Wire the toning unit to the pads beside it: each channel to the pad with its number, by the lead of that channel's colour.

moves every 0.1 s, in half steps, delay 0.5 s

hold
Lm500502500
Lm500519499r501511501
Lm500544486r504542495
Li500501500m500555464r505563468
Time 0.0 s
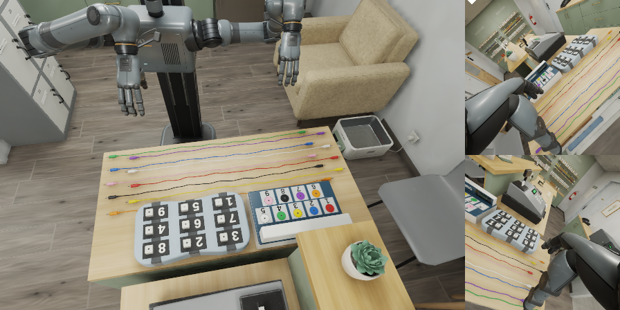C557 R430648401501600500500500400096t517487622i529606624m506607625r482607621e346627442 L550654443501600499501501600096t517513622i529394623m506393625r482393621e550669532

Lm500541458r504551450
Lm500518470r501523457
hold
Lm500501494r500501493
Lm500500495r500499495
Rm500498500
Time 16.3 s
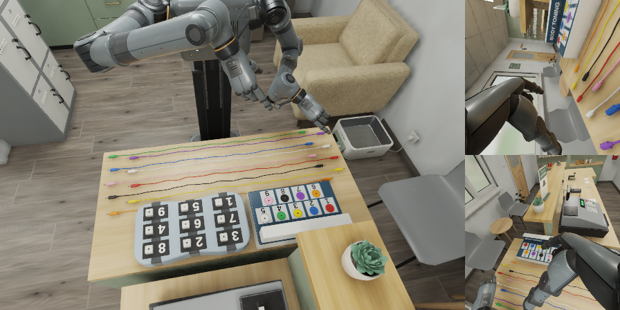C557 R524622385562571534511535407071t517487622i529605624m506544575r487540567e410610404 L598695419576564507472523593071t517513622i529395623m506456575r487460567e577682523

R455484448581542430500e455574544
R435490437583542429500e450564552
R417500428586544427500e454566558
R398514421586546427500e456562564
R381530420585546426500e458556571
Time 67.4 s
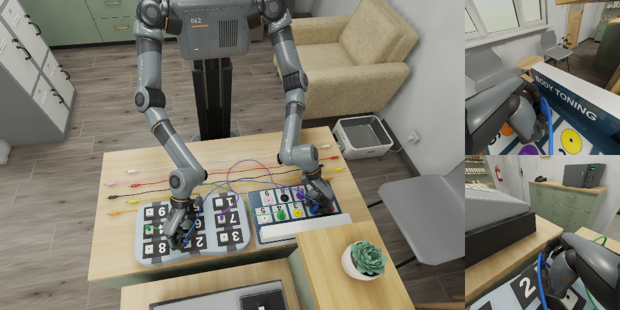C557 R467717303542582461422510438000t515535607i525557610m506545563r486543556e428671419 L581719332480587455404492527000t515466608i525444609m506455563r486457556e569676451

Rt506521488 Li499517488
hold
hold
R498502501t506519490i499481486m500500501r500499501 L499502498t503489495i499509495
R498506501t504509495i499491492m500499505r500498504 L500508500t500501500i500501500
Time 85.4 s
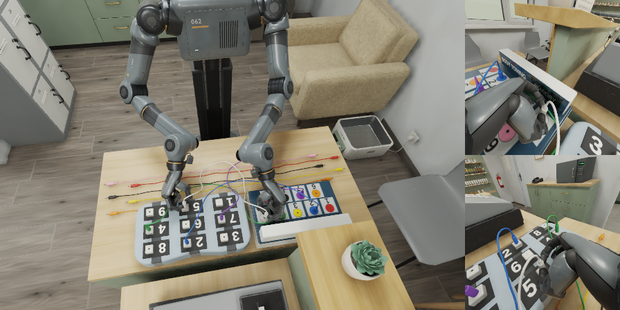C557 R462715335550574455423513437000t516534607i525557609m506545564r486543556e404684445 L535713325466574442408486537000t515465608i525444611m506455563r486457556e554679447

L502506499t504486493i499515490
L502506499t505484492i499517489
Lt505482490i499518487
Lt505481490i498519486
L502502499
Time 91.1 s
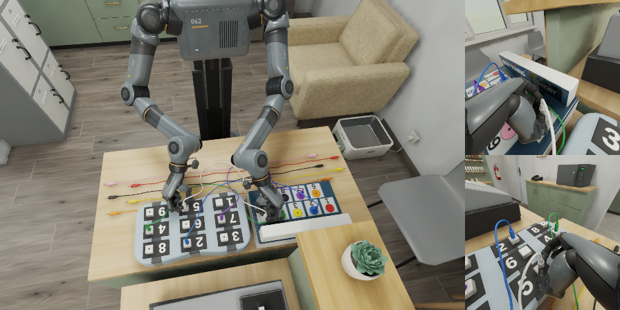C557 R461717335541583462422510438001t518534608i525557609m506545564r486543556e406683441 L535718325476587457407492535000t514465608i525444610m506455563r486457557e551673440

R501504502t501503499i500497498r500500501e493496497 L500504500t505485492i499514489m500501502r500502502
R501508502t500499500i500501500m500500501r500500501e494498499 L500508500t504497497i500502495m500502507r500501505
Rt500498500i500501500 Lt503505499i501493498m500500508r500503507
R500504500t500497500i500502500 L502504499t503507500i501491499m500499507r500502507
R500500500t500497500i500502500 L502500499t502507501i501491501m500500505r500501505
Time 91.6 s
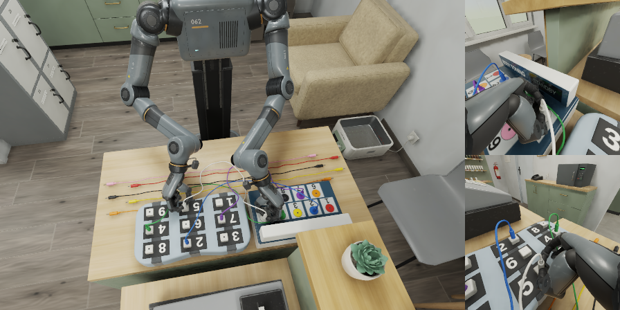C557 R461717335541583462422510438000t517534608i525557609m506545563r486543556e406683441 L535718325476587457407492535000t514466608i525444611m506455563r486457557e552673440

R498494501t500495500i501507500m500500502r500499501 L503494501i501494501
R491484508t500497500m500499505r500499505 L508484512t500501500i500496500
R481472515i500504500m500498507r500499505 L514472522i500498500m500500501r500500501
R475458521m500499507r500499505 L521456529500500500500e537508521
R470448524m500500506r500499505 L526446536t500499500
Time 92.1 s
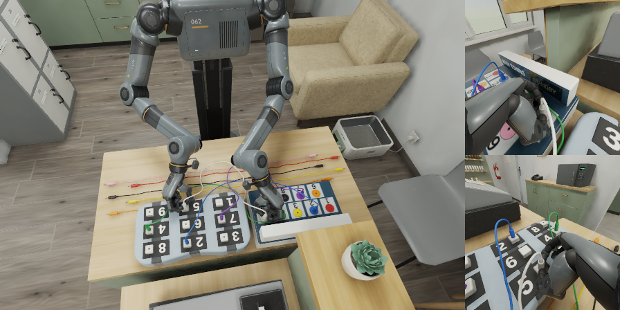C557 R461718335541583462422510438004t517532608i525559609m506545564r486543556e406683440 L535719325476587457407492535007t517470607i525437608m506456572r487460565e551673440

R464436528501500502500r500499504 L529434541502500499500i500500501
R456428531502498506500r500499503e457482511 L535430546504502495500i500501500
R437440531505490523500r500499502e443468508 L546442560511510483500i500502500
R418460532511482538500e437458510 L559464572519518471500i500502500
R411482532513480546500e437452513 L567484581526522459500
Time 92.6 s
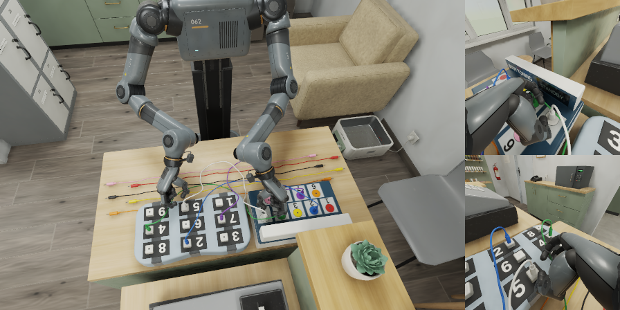C557 R457710338541583462422510438009t517528608i526565609m506543572r487542562e402682443 L538711329476587457407492535011t517473607i526433609m506456575r487460567e556675443

R414498530515478552500e439450513 L570500586530524454500i500501500
R413504528514476555500e442448514 L572508585532526453500
R417506526514476555500m500500501e448446515 L571510583532526453500
R417510526514476555500 L571512583530526452500
R418514527515476552500 L570514581530526454500e566466557
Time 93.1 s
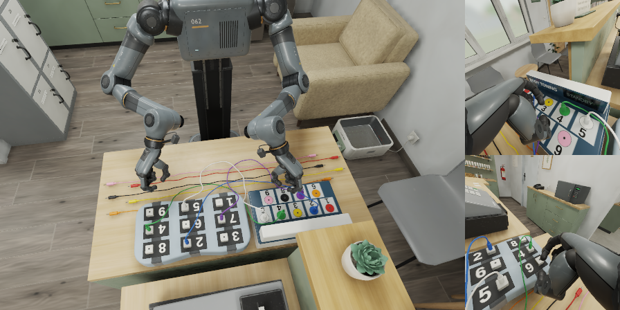C557 R439696347526591469428498431010t517528608i526565609m506544574r487540567e389675446 L552697346488594468410503543010t518472607i526435609m506456575r487460567e570676451

R416520528515476552500 L568522582530526454500e563462560
R416526528513478553500 L568528582528524455500e554462561
R418538527513478553500 L565538577526522459500e545464559
R419548526514478551500 L559544572525520462500e537466553
R423556524512478547500 L555550567524520463500
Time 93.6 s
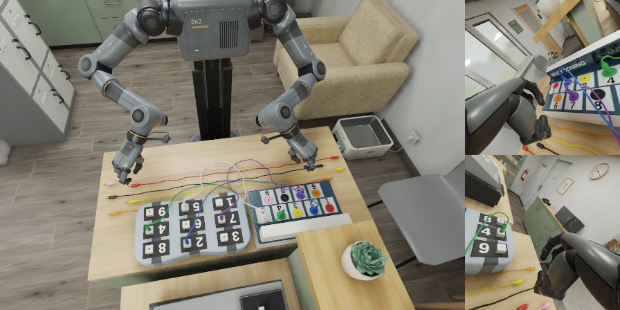C557 R414698355481597483453476415010t517528608i526565609m506544575r487540567e374661451 L572699371528596494431525568009t518472607i526435609m506456575r487460567e588672465

R430558521511480543500 L548550559521518467500
R452548517508486531500 L536542544515512476500
R470532510505492518500 L522528526510508486500
R484518505502496511500 L514518515506504494500
R492510503501498504500 L507510507502502496500
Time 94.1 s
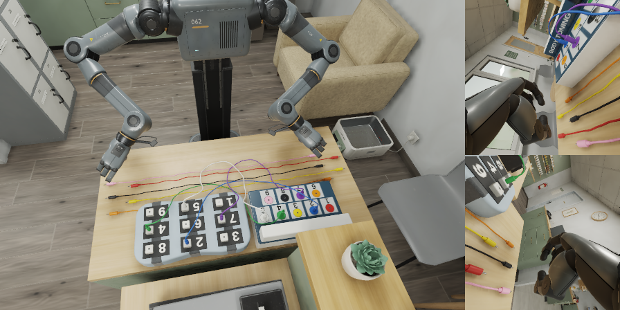C557 R390707363440578486487473405010t517528608i526565609m506544575r487540567e365648457 L591708392563577506459527587009t518472607i526435609m506456575r487460567e602662481

L502504503
R498502501
hold
hold
hold
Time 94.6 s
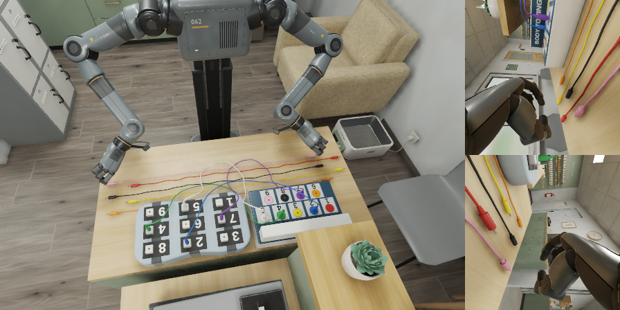C557 R379716366425564483502476403010t517528608i526565609m506544575r487540567e364647460 L599716401576565507472523593009t518472607i526435609m506456575r487460567e605658488

R502520499 L501522502500502500500
R501540497501502502500 L501542504500504500500
R501550497 L501552504500504500500
R501548497500502500500e517530489 L501552504500504500500
R499546498 L501546504500504500500
R499536498500502500500 L501536502
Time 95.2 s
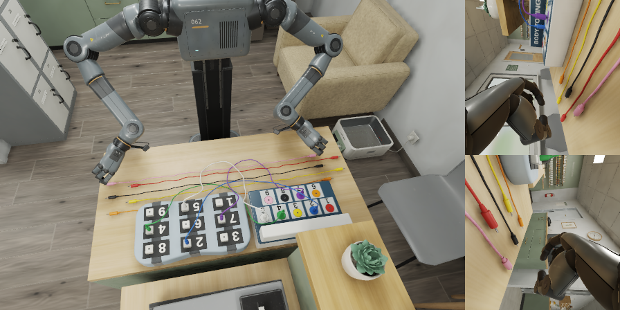C557 R379717366425564483502476403010t517528608i526565609m506544575r487540567e364647460 L599717402576564507472523593009t518472607i526435609m506456575r487460567e605658488

R498530501 L500526500e495508492
R501524502 L498522501
R500520500 L500518500
R500518500 L499516503
L499510503
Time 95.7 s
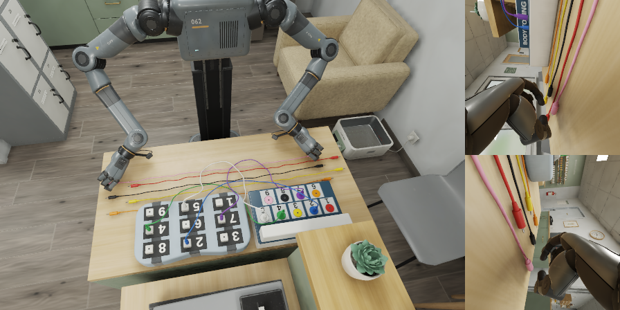C557 R379730366424564485500477403010t517528608i526565609m506544575r487540567e368656458 L599730403577564504475523594009t518472607i526435609m506456575r487460567e603662489

Rt501500500
R500504500
Rt502499500 Lt501502501
Rt502502500i500497499 Lt501500501i500503500
Rt501504501i499495500 L502502496t501497501i500505500
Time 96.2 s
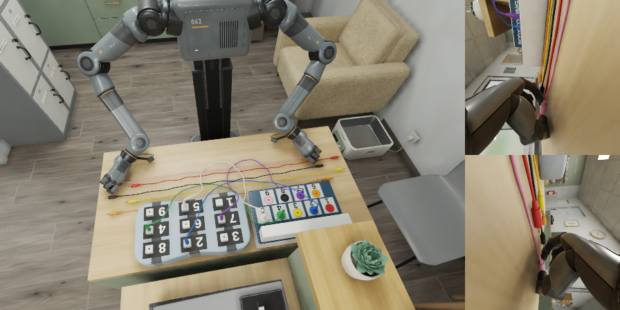C557 R379736366424564485500477403009t516528607i526565609m506544575r487540567e371660458 L599735403577564504475523594008t517471607i526435609m506456575r487460567e601665488

R500502500 L503502493
Rt501503500i500495500 Li500505500
Ri500495500 Lt500498500i499505500
Rt500502500i499495500 Lt500498500
Rt500502500i499495500 Lt500502500
Rt500499499i500499499 Lt501500499i500502499m500500499r500500499
Rt501502498i500497498m500500498r500500499 Lt501497498i500504498m500500497r500500497
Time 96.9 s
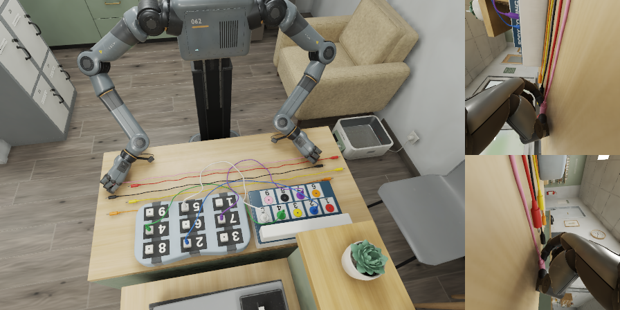C557 R379736366424564485500477403004t517532608i525561609m506544575r487540567e371660458 L600735402576564504475523594003t517468608i525440609m506456575r487460567e601665487

Rt501503498i500496497m500500497r500500497
Rm500500497 Lt501495498i500505498m500500497r500500497
R499502503t501505498i500494497m500500497r500500497 Lt501494498i500506497m500500497r500500497
R499492503t501511496i499489495m500500497r500500497 L501492502t501489496i499511494m500500497r500500497
R501478502502500499500t503516492i499484490m500500497r500500497 L498478501t503483492i499516490m500500497r500500497
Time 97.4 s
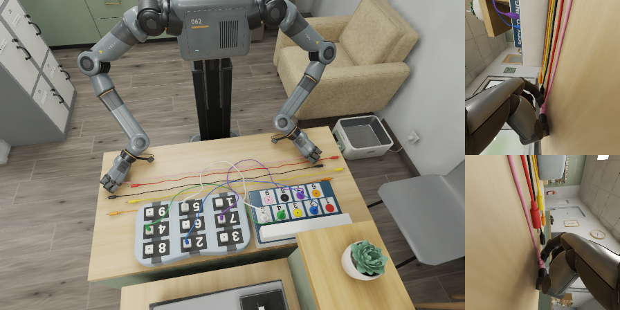C557 R379736365424564485500477403002t517532607i525558609m506544575r487540567e371660458 L600735402576564504475524594002t517468608i525442609m506456574r487460566e601665487

R503460498499502496500t503515493i499486491m500500497r500500497 L495460496498498504500t503485493i499515491m500500497r500500497
R507446496496504491500t502511495i499489493m500500497r500500497 L492444491495496510500t503489495i499512493m500500497
R515424490493508478500t502508497i499492496m500500497e479456501 L481424479489490519500t502493497i499509495m500500497r500499497e514474500
R522408483493512467500m500500497r500501498 L470410469482486531500m500500497e513476494
R528400477490516459500i499491495m500500497 L461404459477482539500e508486490
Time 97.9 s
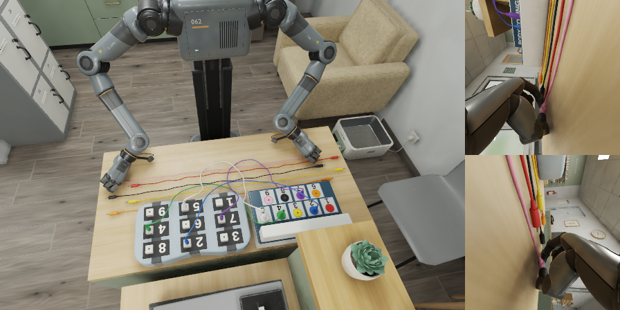C557 R379735366425564485500477403000t517534607i525557609m506544570r487540562e370660458 L600734402576564504475523594000t516466607i525443609m506456569r487460561e601665488

R534404475488518455500m500501498r500501499 L456408455475480542500t503493497m500499498r500499499e499500484
R541420471487520451500r500501499 L450422449473480544500e489514476
R544440469487520447500m500501499r500501499 L445442445473478546500e479528471
R546460468485520448500 L442462440471478547500t502491496i499509494r500499500e469540467
R543474467485520448500r500501499 L442476440471478547500e464542466
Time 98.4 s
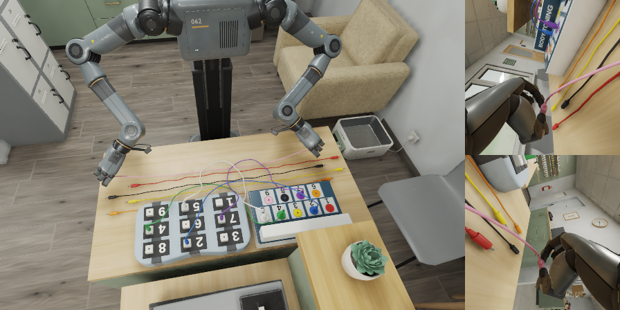C557 R383716363438577487488473404000t516534607i525557609m506544565r487541558e365650459 L594715396562578502463527589000t516466607i525443609m506456565r487459557e605659488

R545482466485520448500t503511495i499489493 L440486441471478547500t503490496i499511493e460544468
R546486468485520448500t502509497i499491495 L440492441471480547500t503488495i499513492e457542471
R546492468485520448500t503511495i499489493 L440500441471480547500t504486494i499514491e452542474
R546498468485520448500t503512494i499487492 L440502441471478547500t504484492i499516489e449542476
R549500468485520448500t504514493i499486491 L437502440471478547500t505483491i499517488e447538477
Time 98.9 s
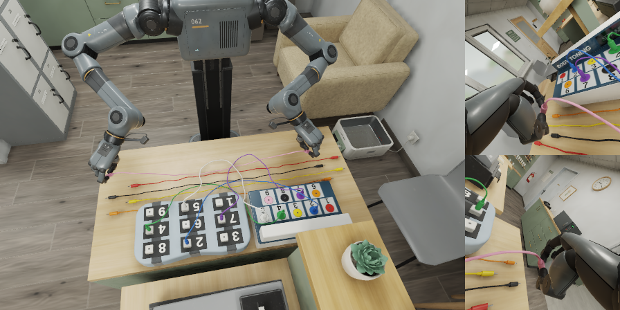C557 R396699355479596483457475413000t516534607i525557609m506545563r487542557e364646458 L578699381524596488434525571000t516466607i525443609m506455563r486458556e601664481

R549502468485520448500t504516492i499484489 L439502442472480545500e447536477
R544502472487518454500t504515493i499485490 L448502450475484538500e453528483
R537502476489514464500t504516492i499484489 L458502461482486531500
R527500483493510474500t503512494i499488492 L471500474487490520500
R515502490494506483500t502508497i499491495m500500499 L483500485492494513500t504487494i499514491
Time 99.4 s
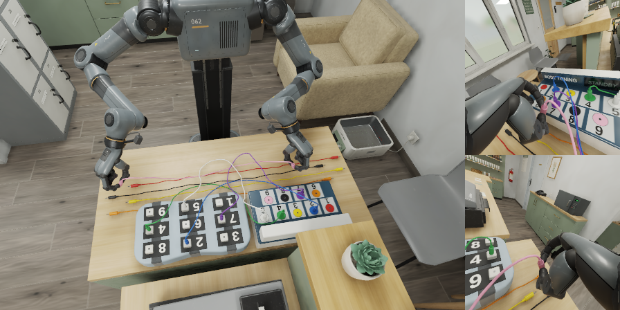C557 R411696345523592470432493427000t516534607i525557609m506545563r486543556e369657457 L560698363485591462414506550000t516466607i525444609m506455563r486457557e588676473

R508500497t503508497 Lt503491496i499510493m500500499r500499499
R503500501499500498500 Lt503493497i499509494
Rm500500501
Lm500500501
R503500498 L498500497
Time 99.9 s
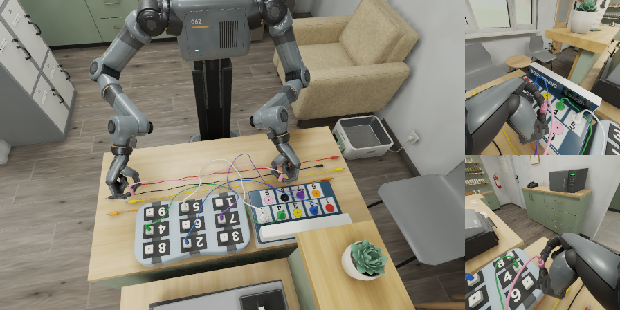C557 R421696338548576456424512436000t516534607i525557609m506545563r486543556e378669456 L548698351466575444409488539000t516466607i525444609m506455563r486457557e576683468

R517502489 L487502484
R531508478 L478508469
R532520472 L477520465
R528532477 L478530469
R517540489 L487540484
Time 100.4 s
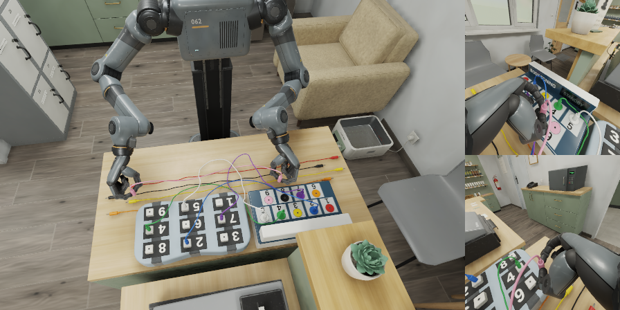C557 R422696337550574455424513437001t517534607i525557609m506545563r486543556e379671456 L547698351465574443409487538001t516466607i525444609m506455563r486456556e575683468

R506544498 L495544496t502491496i499509495r500501501e498504504
R499538503 L499538503
R499528503 L501526502
R500516500 L501518502
R499510498 L500510500
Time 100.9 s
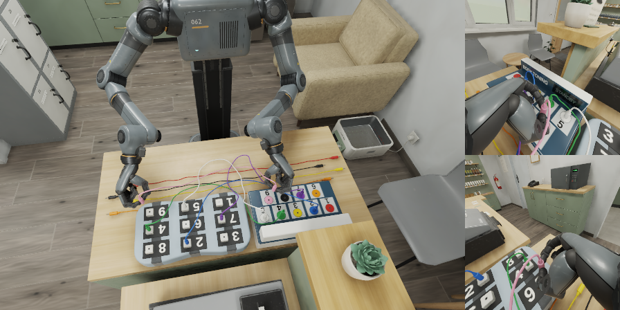C557 R429701332550574455424513437001t517534607i525557609m506545563r486543556e384674451 L542703343465575443409486538001t516466607i525444609m506455563r486456556e570683462

hold
hold
hold
hold
hold
